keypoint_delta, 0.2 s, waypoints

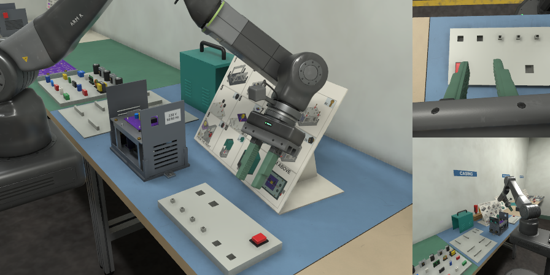R 83 409 661, -45 81 -38, -63 1 77, 32. Base. Camera 1339, 0 44 90, 100 0 0

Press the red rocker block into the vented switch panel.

R519530467504510512509510515 B500500500
